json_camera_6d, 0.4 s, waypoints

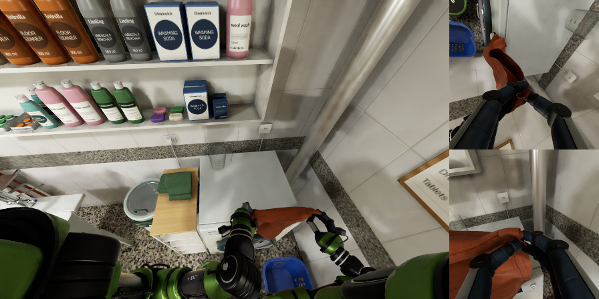R 394 276 640, 11 -54 84, 99 12 -6, 0, tips 0 -9 143, 12 3 146, -12 2 145. L 99 235 553, 37 10 92, -26 -94 21, 0, tips 0 1 144, 12 -1 147, -12 -6 147. Base. Head 5 48. Camera 1765, 0 -67 -74
{"right": {"position": [0.394, 0.276, 0.640], "rotation": [0.067, -0.835, -0.545, 0.991, 0.118, -0.060], "gripper": 0.000, "thumb": [0.000, -0.009, 0.143], "index": [0.012, 0.003, 0.146], "middle": [-0.012, 0.002, 0.145]}, "left": {"position": [0.099, 0.235, 0.553], "rotation": [-0.892, 0.313, 0.327, -0.256, -0.944, 0.207], "gripper": 0.000, "thumb": [0.000, 0.001, 0.144], "index": [0.012, -0.001, 0.147], "middle": [-0.012, -0.006, 0.147]}, "base": [0.000, 0.000, 0.000], "head": [0.086, 0.839]}

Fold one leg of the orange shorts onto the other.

{"right": {"position": [0.394, 0.292, 0.657], "rotation": [0.067, -0.836, -0.545, 0.991, 0.120, -0.061], "gripper": 0.000, "thumb": [0.000, 0.018, 0.127], "index": [0.012, -0.021, 0.131], "middle": [-0.012, -0.019, 0.133]}, "left": {"position": [0.098, 0.251, 0.570], "rotation": [-0.891, 0.313, 0.329, -0.256, -0.944, 0.207], "gripper": 0.000, "thumb": [0.000, -0.027, 0.124], "index": [0.012, 0.025, 0.131], "middle": [-0.012, 0.021, 0.131]}, "base": [0.000, 0.000, 0.000], "head": [0.085, 0.839]}
